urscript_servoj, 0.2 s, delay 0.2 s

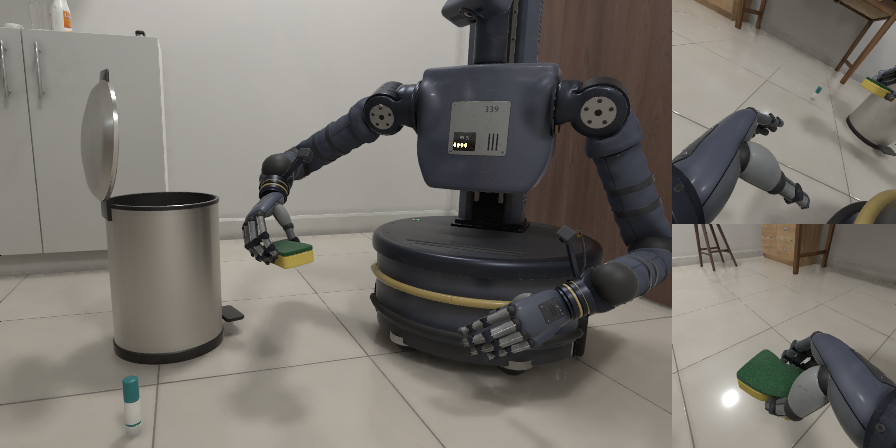R joints -25 62 11 127 56 -41 52, 443 -289 272, 16 56 -81, 98 -20 6, 44, tips 15 10 125, 21 72 125, 4 68 126, -13 65 122, -28 64 109. L joints -14 24 -8 113 75 -52 8, 378 82 176, -19 -84 -51, -98 22 1, 96, tips 15 12 123, 21 -106 124, 4 -106 125, -13 -107 122, -28 -104 102. Torso joints 57. Camera 1218 230 506, -87 -45 -19, -46 89 1
servoj([-0.4338, 1.0765, 0.1885, 2.2195, 0.9788, -0.7105, 0.9036]) # right
rq_move(137) # right
set_thumb([0.015, 0.010, 0.125]) # right
set_index([0.021, 0.072, 0.125]) # right
set_middle([0.004, 0.068, 0.126]) # right
set_ring([-0.013, 0.065, 0.122]) # right
set_little([-0.028, 0.064, 0.109]) # right
servoj([-0.2480, 0.4164, -0.1438, 1.9776, 1.3160, -0.9158, 0.1401]) # left
rq_move(0) # left
set_thumb([0.015, 0.012, 0.123]) # left
set_index([0.021, -0.106, 0.124]) # left
set_middle([0.004, -0.106, 0.125]) # left
set_ring([-0.013, -0.107, 0.122]) # left
set_little([-0.028, -0.104, 0.102]) # left
set_torso([0.057])

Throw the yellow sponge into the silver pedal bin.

servoj([-0.5773, 1.0463, 0.5775, 2.2168, 1.0691, -0.8543, 0.9584]) # right
rq_move(178) # right
set_thumb([0.015, 0.019, 0.124]) # right
set_index([0.021, 0.068, 0.125]) # right
set_middle([0.004, 0.065, 0.125]) # right
set_ring([-0.012, 0.063, 0.121]) # right
servoj([-0.2478, 0.4162, -0.1444, 1.9768, 1.3152, -0.9156, 0.1395]) # left
